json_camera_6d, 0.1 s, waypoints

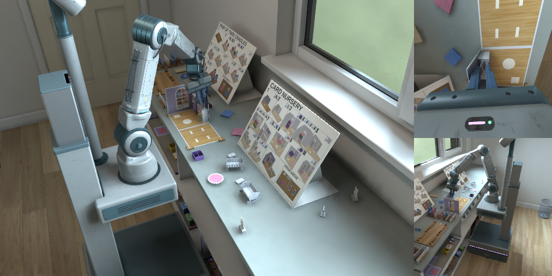R -21 -164 1786, 18 77 61, -90 37 -21, 11. Base. Camera 1710, -5 -82 -57
{"arm": {"position": [-0.021, -0.164, 1.786], "rotation": [0.389, 0.509, -0.768, -0.903, 0.375, -0.210], "gripper": 0.011}, "base": [0.000, 0.000, 0.000]}

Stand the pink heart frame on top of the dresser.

{"arm": {"position": [-0.022, -0.166, 1.785], "rotation": [0.390, 0.509, -0.768, -0.903, 0.375, -0.210], "gripper": 0.008}, "base": [0.000, 0.000, 0.000]}
